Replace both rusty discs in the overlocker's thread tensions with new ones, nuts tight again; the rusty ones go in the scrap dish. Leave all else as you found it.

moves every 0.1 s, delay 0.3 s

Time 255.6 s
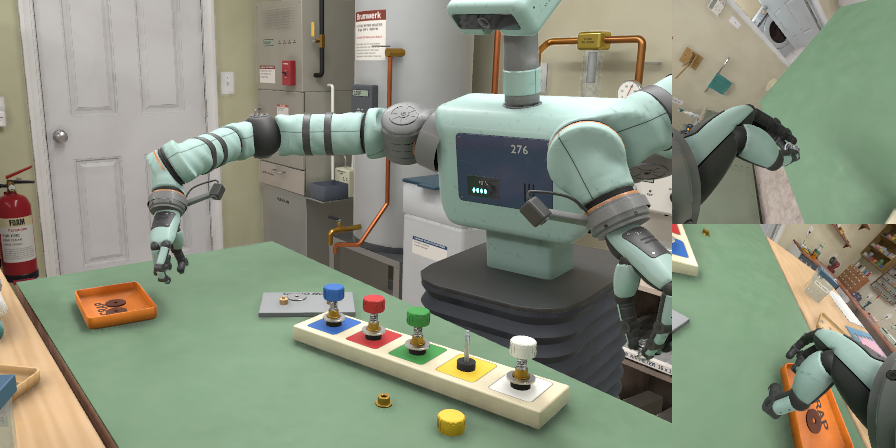C513 R434581515514599497482500402027t513512590i513566591m506536562e462532605 L578562407500600500445500583005t513471604i520453606m505453605e631490448

R556498511500488501500
R555499512500489501500
R550501511501490500500
R542502509500492500500
R528504506500494500500
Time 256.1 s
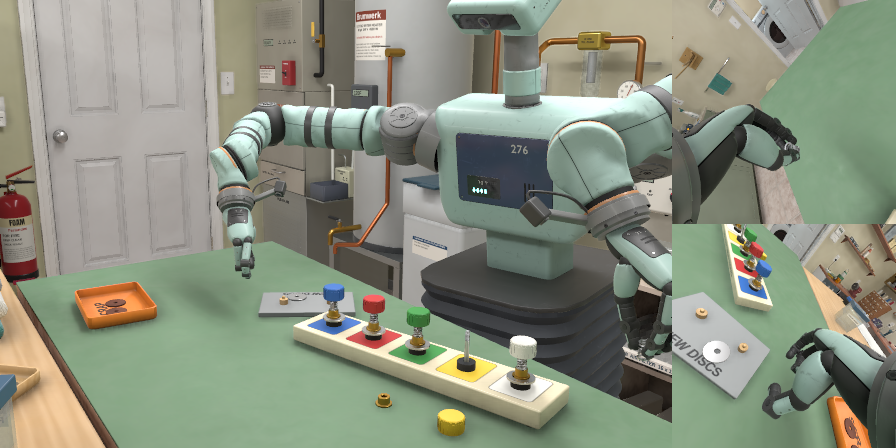C513 R467581522510599500505500400027t513512590i513566591m506536562e465526617 L578562407500600500445500583005t513471604i520453606m505453605e631490448

R515505503
R507504501
R503502501500499500500
hold
hold
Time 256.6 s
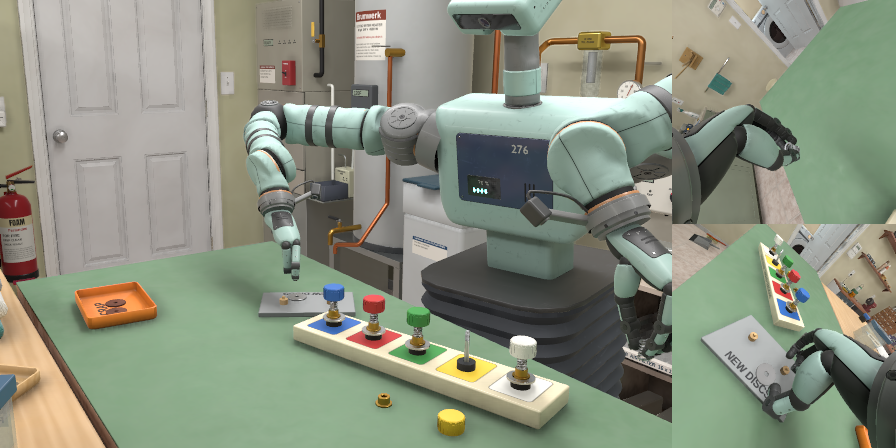C513 R483584526510600502515500401027t513512590i513566591m506536562e466526619 L578562407500600500445500583005t513471604i520453606m505453605e631490448

R501498500
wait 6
R500499501
hold
hold
hold
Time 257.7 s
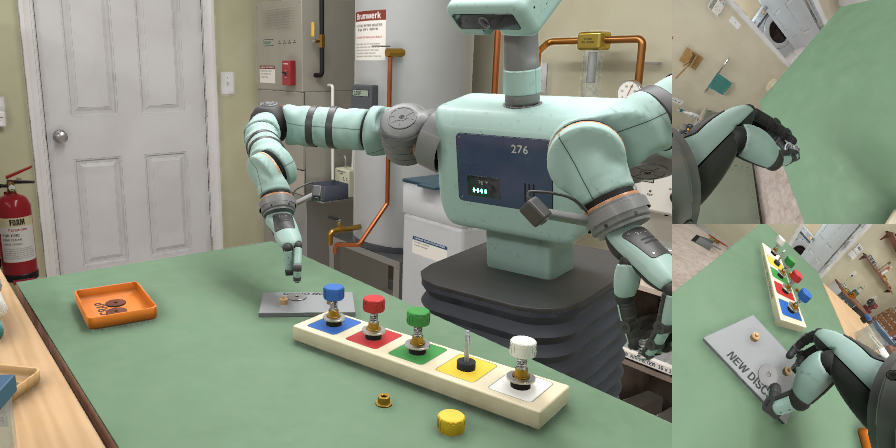C513 R483584526510600502516500401027t513512590i513566591m506536562e466526619 L578562407500600500445500583005t513471604i520453606m505453605e631490448

R502502498 Lt500493498
R503507497
R502512497
R502514498
R501512499
R501508500
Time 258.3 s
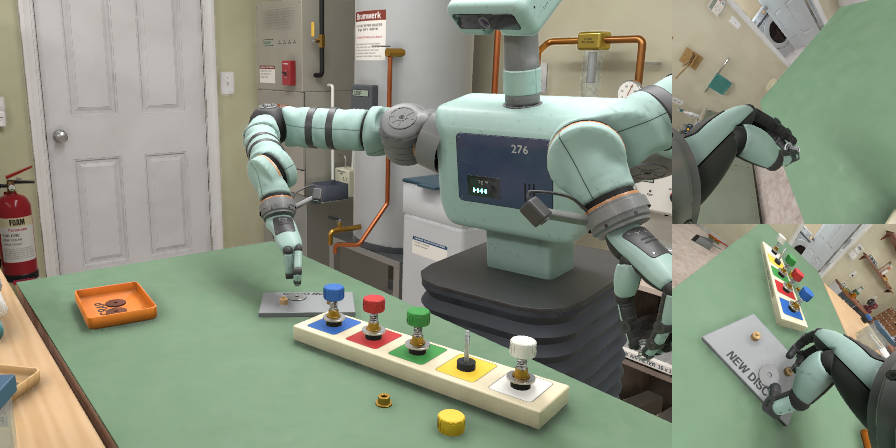C513 R484586525510600502516500401027t513512590i513566591m506536562e465528618 L578562407500600500445500583005t512471604i520453606m505453605e631490448

R501505501
R501504501
R501502501
Rt501500500
Rt500502500i500497500
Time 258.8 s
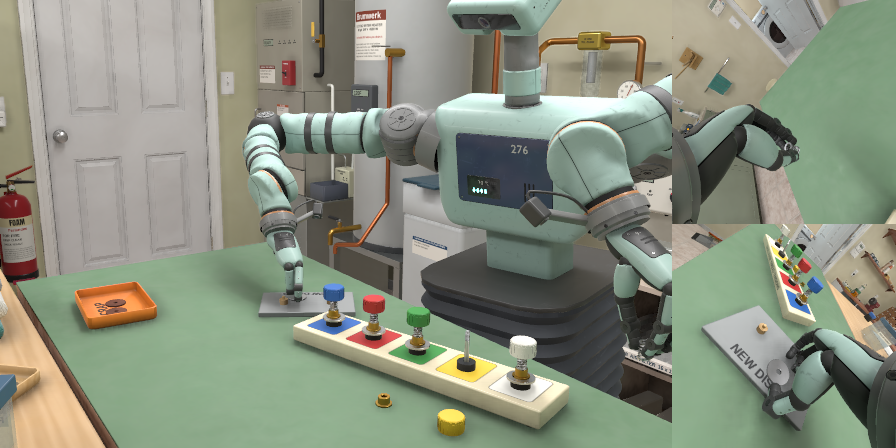C513 R484593524510600502516500401027t513512590i513566591m506536562e465532617 L578562407500600500445500583005t512471604i520453606m505453605e631490448

Rt500504500i500495500 Lt502493498
hold
Rt500504500i500495500
Ri501495500
hold
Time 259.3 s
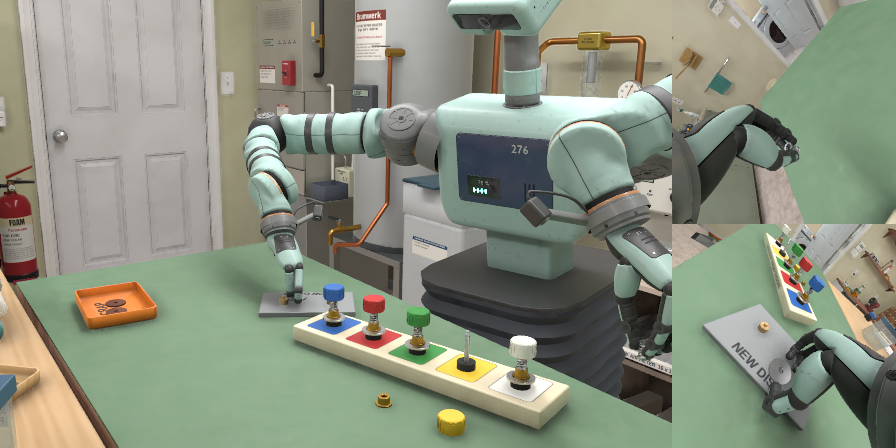C513 R484593524510600502516500401023t513514590i513563591m506536562e465532617 L578562407500600500445500583005t512471604i520453606m505453605e631490448

Rt501502500i501496500
Rt501503500
Rt500499500i500499500
Rt500501499i500498499m500500498
Rm500500497
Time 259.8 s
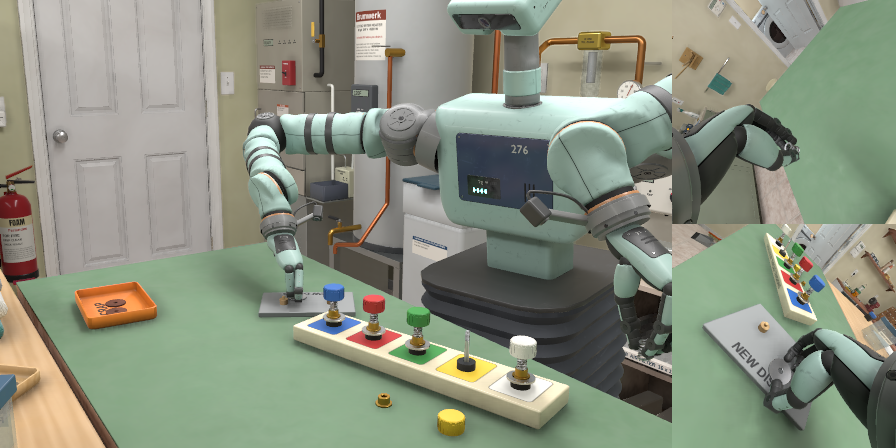C513 R484593524510600502516500401018t514517590i515558591m506536562e465532617 L578562407500600500445500583005t512471604i520453606m505453605e631490448

Rt500503500i500496500
Rm500500497
Rm500500497
Ri501496499
R501499500m500500498
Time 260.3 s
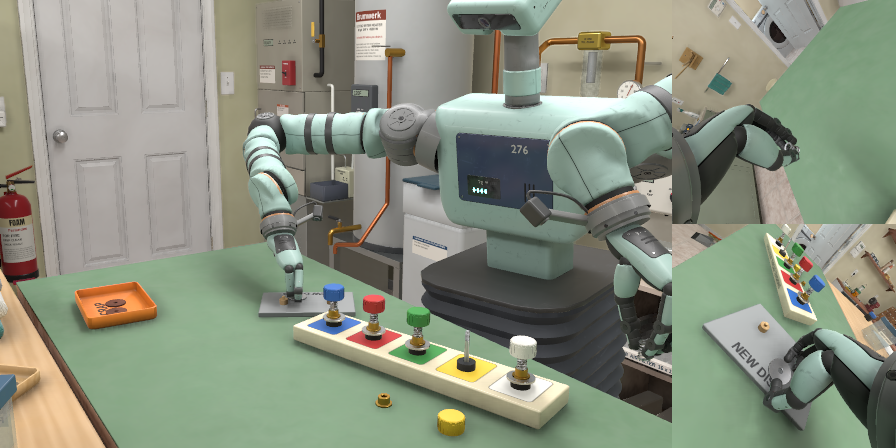C513 R484593524510600502516500401017t514517590i514558591m506537559e465532617 L578562407500600500445500583005t512471604i520453606m505453605e631490448

R501494500
R501485501
R501472501t499503499i500496499 Lt503492498i499505498
R502462500t499502499
R503457497m500500501
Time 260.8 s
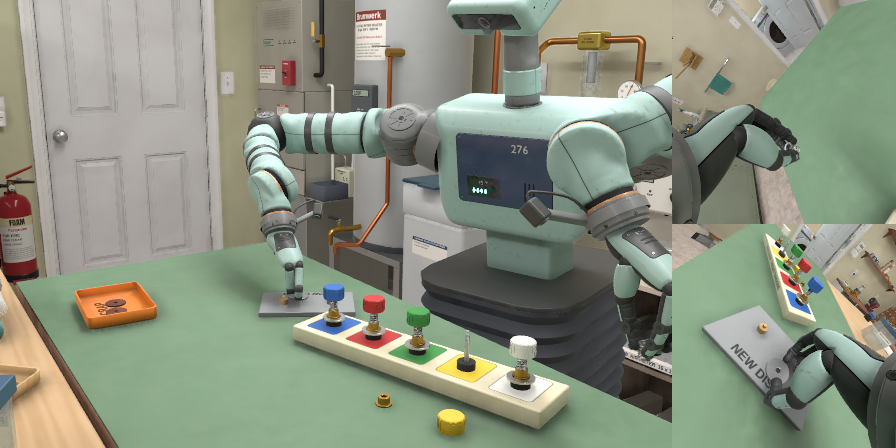C513 R484592524509600502516500401016t514518591i515557592m506537556e465532617 L578562407500600500445500583005t512471604i520453606m505453605e631490448

R507457492500501499500
R515466481500502499500e494492480
R523477470500503499500e491498464
R529488462500504499500e490507453
R532495458500505499500
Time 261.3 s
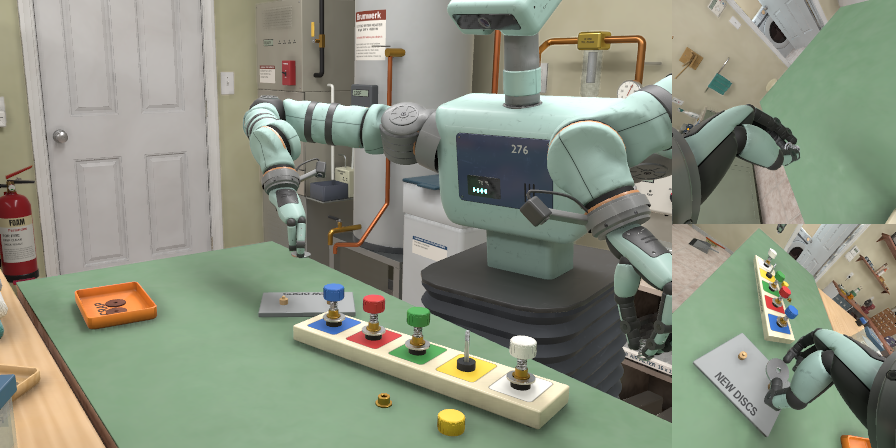C513 R486571522510599502515500401016t514519591i514557592m506537557e465523617 L578562407500600500445500583005t514471604i521453605m505453605e631490448

R534499457500505499500
R535499456499505498500 Lt500493497
R535499456499505498500
R534499456499505499500i501495498
R534499456499505499500t499502499
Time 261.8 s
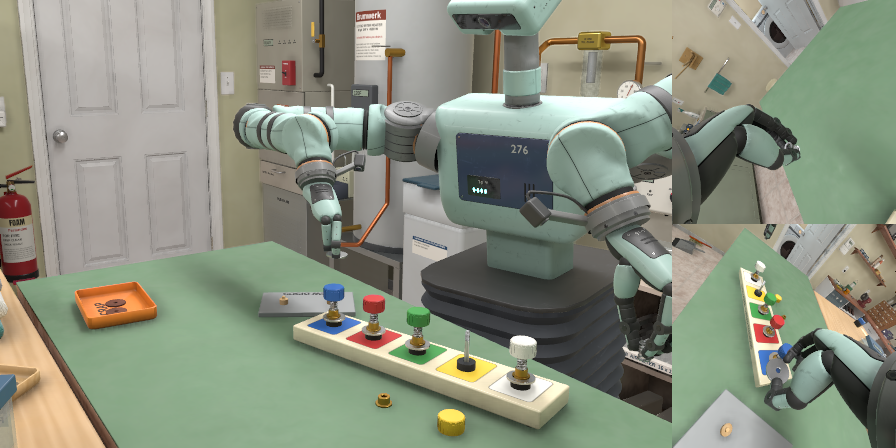C513 R502567499512599502507501400016t514519591i514557592m506537557e461525591 L578562407500600500445500583005t514471604i521453605m505453605e631490448

R534499457499506499500m500500499
R534500457499506499500
R534500457499505499500
R534499457499505499500
R533499458498505498500
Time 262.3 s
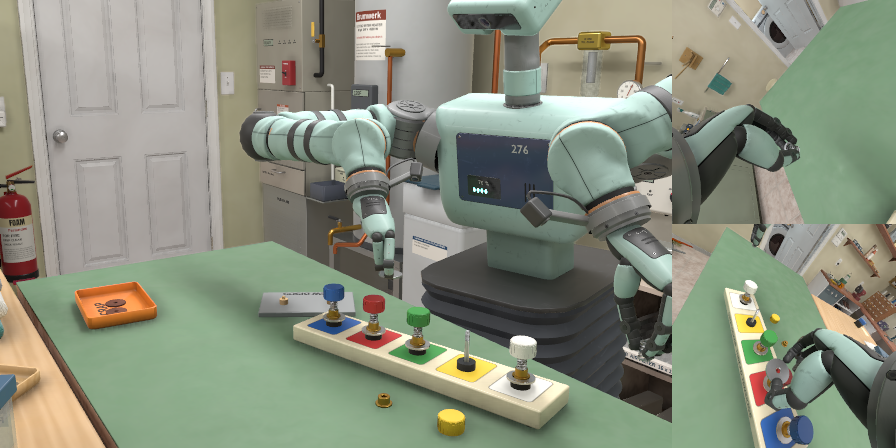C513 R521567475515599501496501400016t513519591i514557592m506537557e469527560 L578562407500600500445500583005t514471604i520453605m505453605e631490448

R529501462498504498500
R524504468499504499500
R515507480
R507508491
R502505498
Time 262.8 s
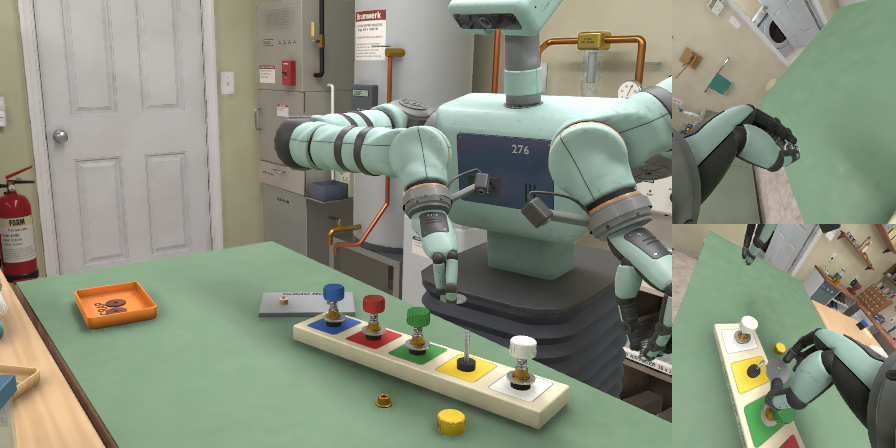C513 R539568452517598499488501401016t513519591i514557592m506537556e486527536 L578562407500600500445500583005t514471604i520453605m505453605e631490448

R500502500499501500500i501496498
R500500501
R500499502499500500500m500500501 Lt499493498m500503499
hold
hold
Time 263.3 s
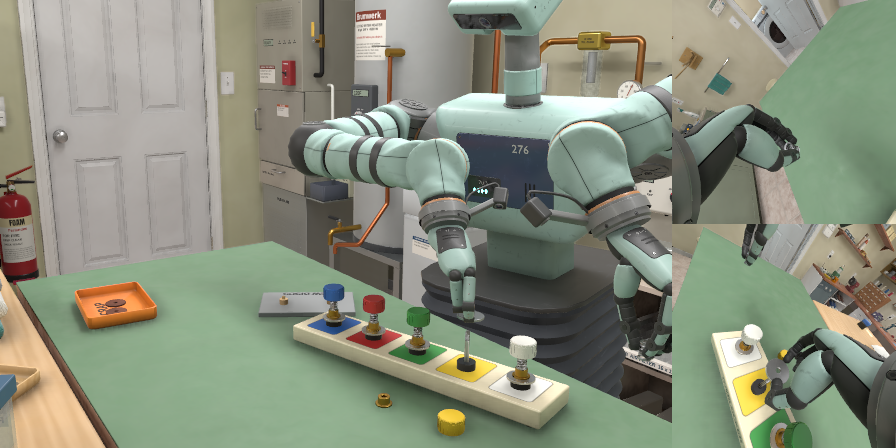C513 R542571447517598498486500401016t513519591i514557592m506537556e493529531 L578562407500600500445500583005t514471604i520453605m505453605e631489448

hold
hold
hold
R500498502
Lt502493498m500504498
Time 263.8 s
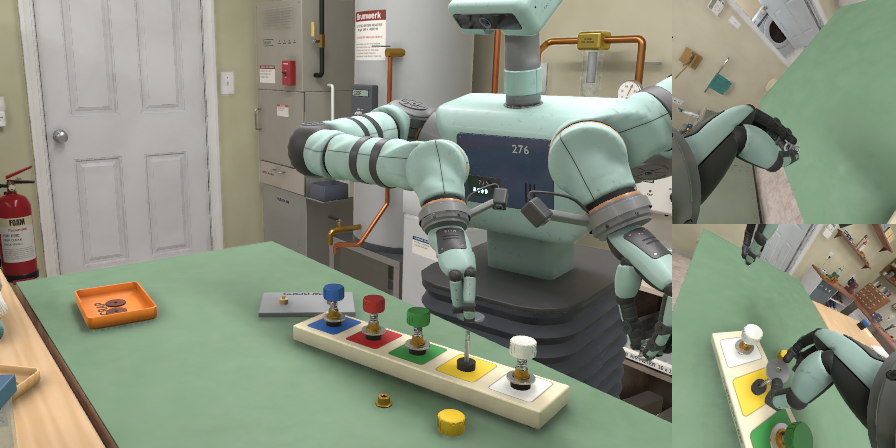C513 R542571447517598497486500401016t513519591i515557592m506537557e492529532 L578562407500600500445500583005t512471604i520453605m505453605e631490448

hold
Lt502492498i498506498
Lt502492498
R499499502
R499504503 Lt502491498
R499508503 Lt502491497
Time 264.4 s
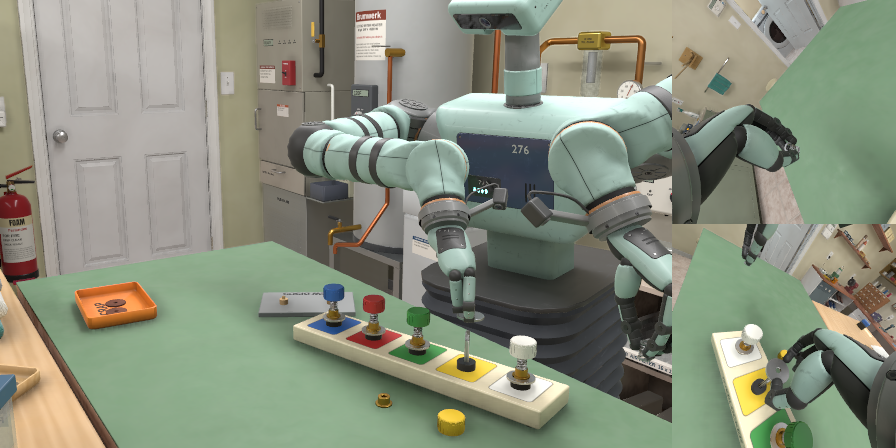C513 R542571447517598497486500401016t513519591i515557592m506537557e492529532 L578562407500600500445500583005t512471604i520453605m506453605e631490448

R499508503 Lt502490497
R499507502
R500506502
R500506502
R500509501 Li499507497
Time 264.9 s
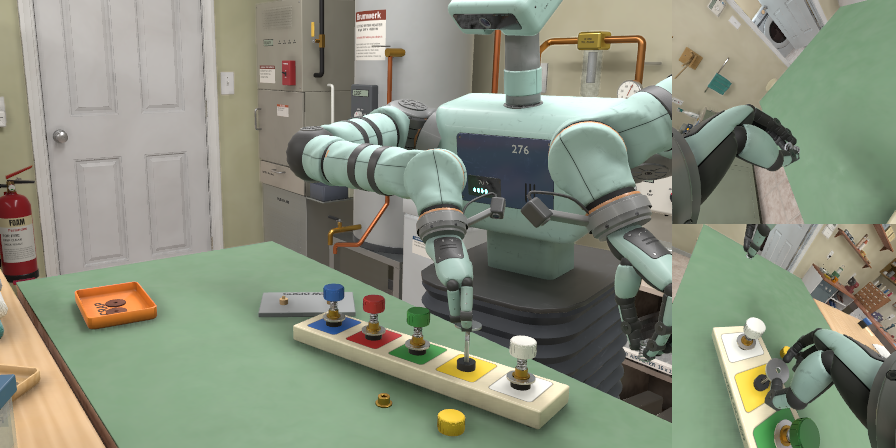C513 R541575448517598497486500401016t513519591i515557592m506537557e492531532 L578562407500600500445500583005t513471604i520453606m506453605e631490448

R500512501 Lt502490497m500504498
R500514502
R500514502
R500511502
R500507502t500501499i500497499
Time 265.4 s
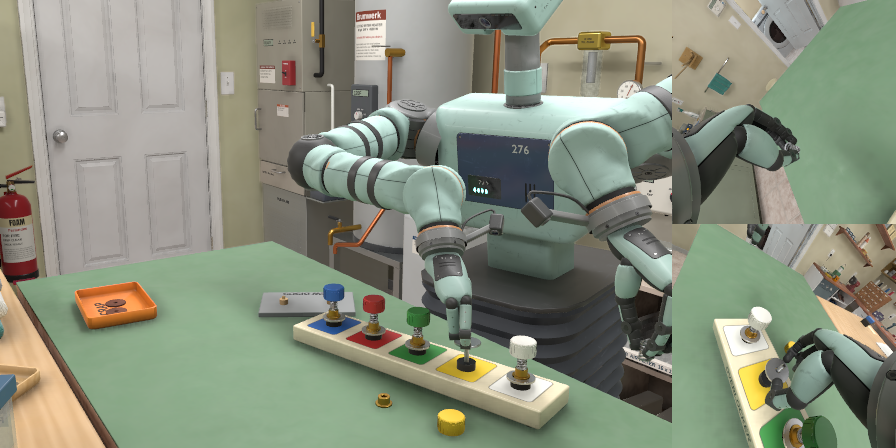C513 R541580448517598497486500401015t513519591i515557592m506537557e492535532 L578562407500600500445500583005t513471604i520454605m506454605e631490448

R500503502i500499500
Rt500499500i500501500
R500499501t500498500
Rt500497501i500502500
Rt499494500i499507500m500500502
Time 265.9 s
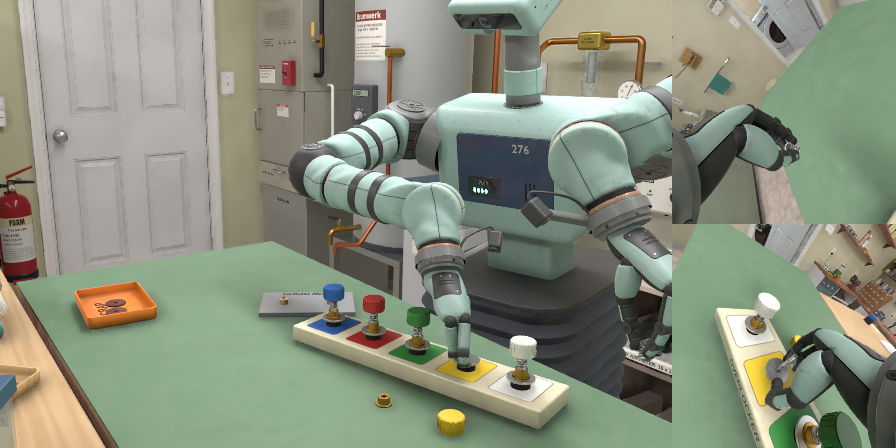C513 R541586448517598497486500401015t513519591i514558592m506537557e492539533 L578562407500600500445500583005t513471604i521454605m506454605e631490448

Rt500494500i499508500m500500504
Rt500496499
R500496502i499503499m500500503
R500490502
R500484502
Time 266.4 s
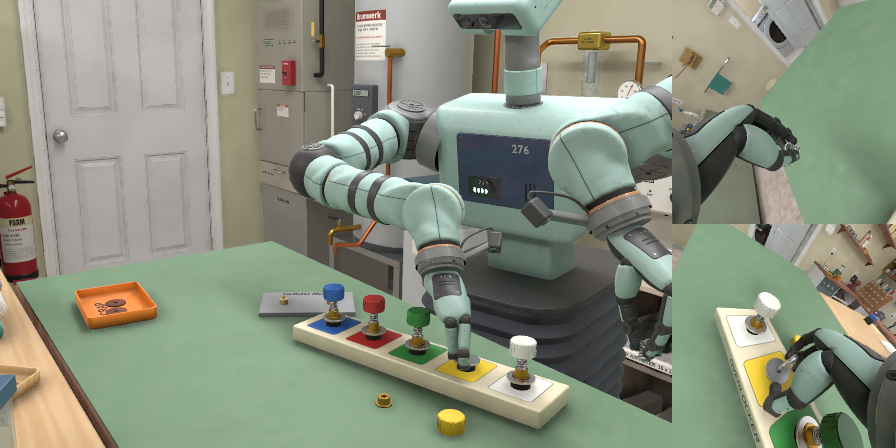C513 R541586448517598497486500401025t513513591i514565592m506536560e493539533 L578562407500600500445500583005t513471604i521454605m506454605e631490448

R500477502m500500501
R501471501
R500468501
R496471500t501504500i501496500
R485479495t501505500i501495500
